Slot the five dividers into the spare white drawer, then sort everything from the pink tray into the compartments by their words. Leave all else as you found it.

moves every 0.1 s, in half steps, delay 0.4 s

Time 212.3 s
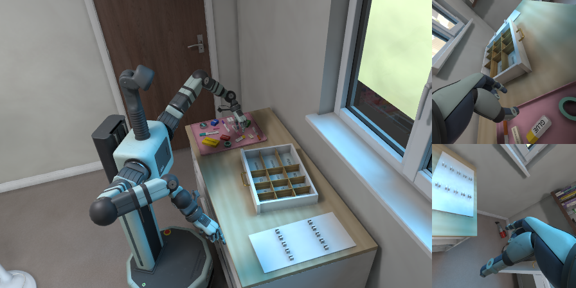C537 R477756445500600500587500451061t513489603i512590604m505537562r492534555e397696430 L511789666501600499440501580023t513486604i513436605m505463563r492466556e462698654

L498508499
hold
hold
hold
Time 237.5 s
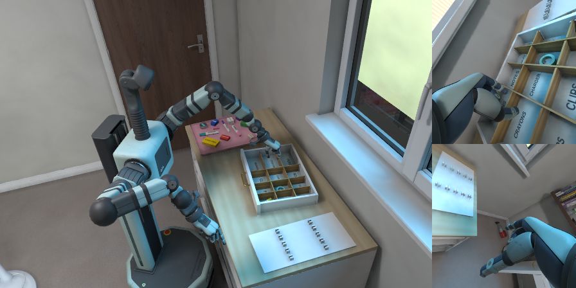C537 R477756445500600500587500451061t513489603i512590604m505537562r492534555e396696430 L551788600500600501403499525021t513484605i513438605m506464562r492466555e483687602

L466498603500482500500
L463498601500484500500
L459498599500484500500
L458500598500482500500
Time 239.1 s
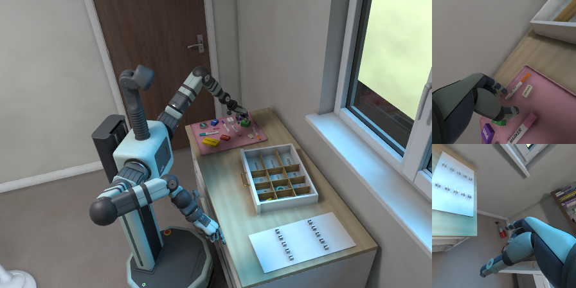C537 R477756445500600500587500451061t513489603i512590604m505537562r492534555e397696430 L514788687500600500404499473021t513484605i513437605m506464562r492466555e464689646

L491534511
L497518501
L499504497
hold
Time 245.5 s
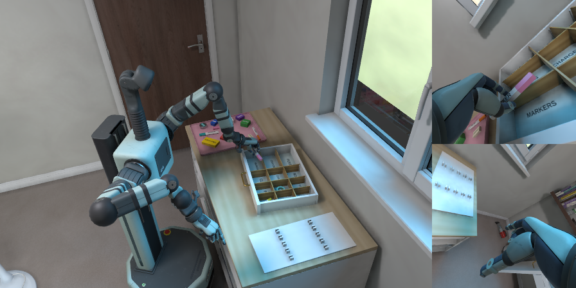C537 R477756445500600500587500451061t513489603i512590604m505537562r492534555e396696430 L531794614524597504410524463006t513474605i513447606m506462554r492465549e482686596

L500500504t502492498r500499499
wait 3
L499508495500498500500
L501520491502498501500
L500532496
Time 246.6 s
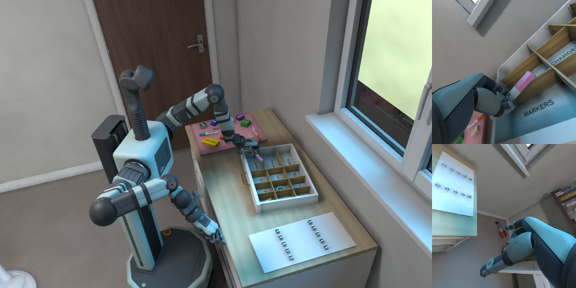C537 R477756445500600500587500451061t513489603i512590604m505537562r492534555e396696430 L531798613524597505411524462006t514474605i513447606m506462554r492464548e485691594

L497532501
L497526501
L499520502t500494498i501505498
L499510502t500498500i500502500
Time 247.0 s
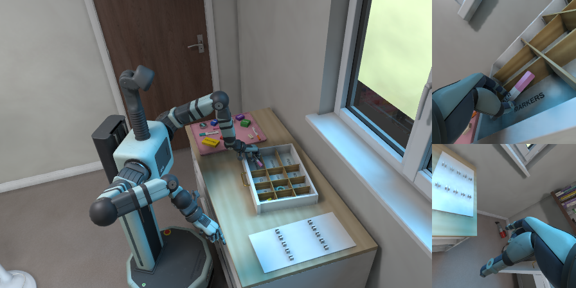C537 R477756445500600500587500451061t513489603i512590604m505537562r492534555e396696430 L531808613524597505411524462006t514474605i513447606m506462554r492464548e489699593

Lt500501500i500499500
L499500502
Lt500501500
Lt500501500i500499500
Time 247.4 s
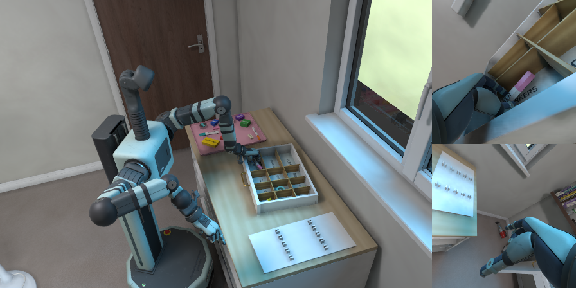C537 R477756445500600500587500451061t513489603i512590604m505537562r492534555e396696430 L531812613524597505411524462007t514474605i513447606m506462554r492464548e491704593

Lt500504500i500497500
Lt500505500i500496500
Lt500506500
L497496501i500499500
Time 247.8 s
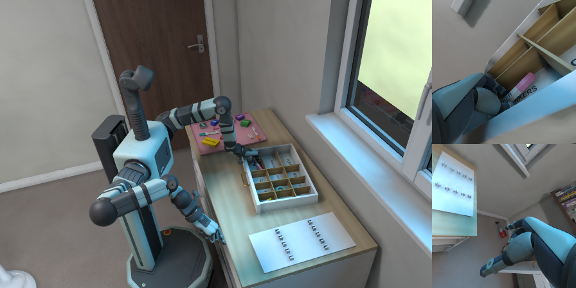C537 R477756445500600500587500451061t513489603i512590604m505537562r492534555e396696430 L531812613524597505411524462009t514475605i513446606m506462554r492464548e491704593

L497484501t500505500
L500466500t500501500m500500501r500500501
L499444502t499498500m500501504r500501504
L498426503500498500500t499500500i500497499m500500505
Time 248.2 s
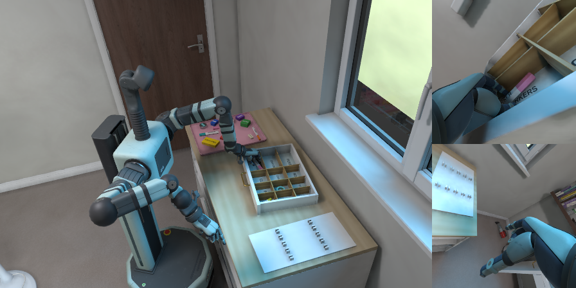C537 R477756445500600500587500451061t513489603i512590604m505537562r492534555e396696430 L531812613524597505411524462015t514479604i513442606m506462554r492464548e491704593

L496412511500496500500t499503500i500495499m500500505r500501505
L488416528499490502500t499504500m500500505r500501504
L480446558498478503500
L471476583497468505500r500500502
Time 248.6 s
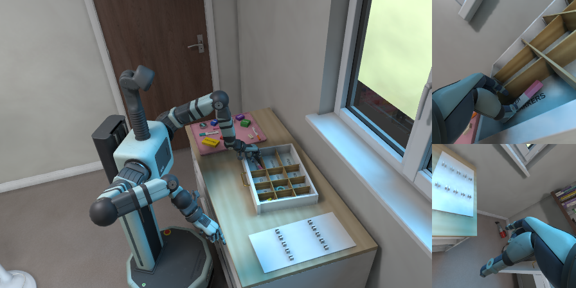C537 R477756445500600500587500451061t513489603i512590604m505537562r492534555e396696430 L531801613524597505411524462015t514480604i513442606m506463557r492465551e486693594

L469494591496466507500
L468500593496466507500r500500501
L466500592497464505500
L463498590497464505500
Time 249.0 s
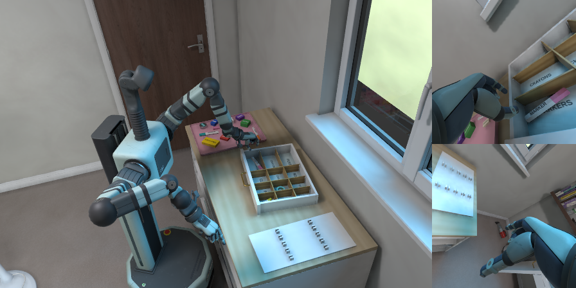C537 R477756445500600500587500451061t513489603i512590604m505537562r492534555e396696430 L527788625521598507417521448021t513483604i513437605m506463562r492466555e478681600

L458498587497464505500
L454498584497464505500
L449498581497466505500
L442498577495466504500
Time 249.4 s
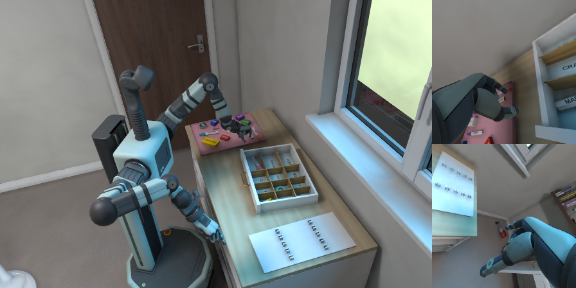C537 R477756445500600500587500451061t513489603i512590604m505537562r492534555e396696430 L519788645514599509433516427021t513484604i513437605m506463562r492466555e477680609

L434500575495464504500
L429500572495464504500
L424498569496466502500
L419498566495466501500
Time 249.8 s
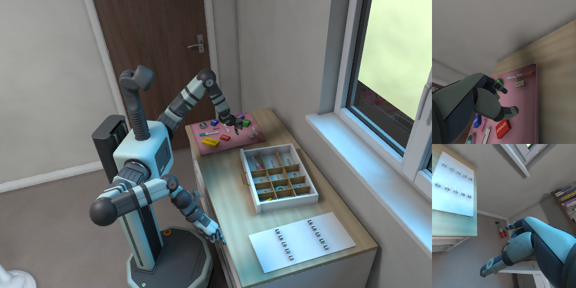C537 R477756445500600500587500451061t513489603i512590604m505537562r492534555e396696430 L508788662508599508455511411021t513484604i513437605m506463562r492466555e474679618

L416498562493466503500
L415498561493466503500
L413498560496466502500
L417504557496468502500
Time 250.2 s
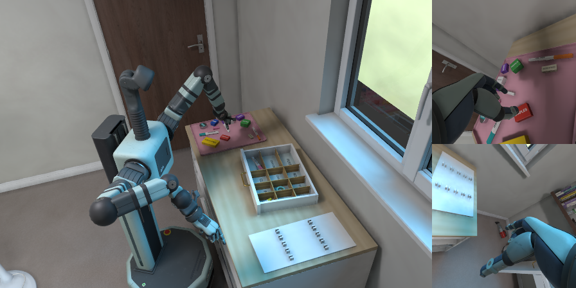C537 R477756445500600500587500451061t513489603i512590604m505537562r492534555e396696430 L491788678504600505480506402021t513484604i513437605m506463562r492466555e469678627

L431522550496472502500
L449538535496480502500
L473540519497490501500
L491532507
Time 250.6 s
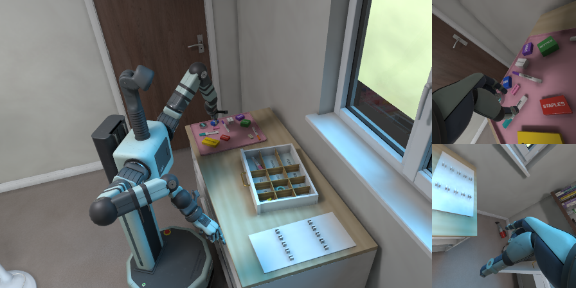C537 R477756445500600500587500451061t513489603i512590604m505537562r492534555e397696430 L472789690501600502506502400021t513484604i513437605m506463562r492466555e463679636

L498516499
hold
L498498499
hold
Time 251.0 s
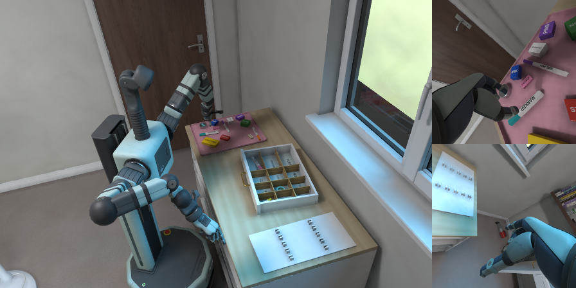C537 R477756445500600500587500451061t513489603i512590604m505537562r492534555e397696430 L465797695500600499515499401021t513484604i513437605m506463562r492466555e463685643

hold
L500512500
L500528500
L500544500502498501500
L503552499t500498500
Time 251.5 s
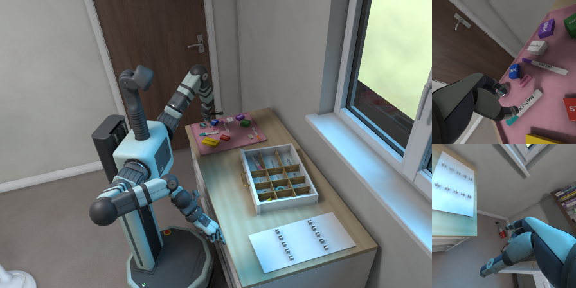C537 R477756445500600500587500451061t513489603i512590604m505537562r492534555e397696430 L465797695500600500515500401021t513484604i513437605m506463562r492466555e464686643

L502550501t500496500i500504500
L497544501
L497534498t500499500i500499500
L498524499t500495499i500503500m500500499r500500499
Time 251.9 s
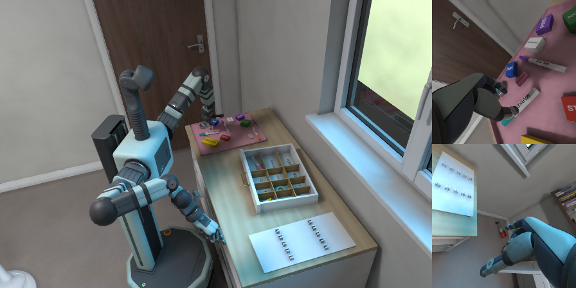C537 R477756445500600500587500451061t513489603i512590604m505537562r492534555e397696430 L466805695499600500516500401021t513484604i513437605m506463562r492466555e467693647

L498512499t500499500i500500501m500500501r499500500
L498504499t500496500i500503500r499500500
Li500504500r500500501
Lt500496500i500505500
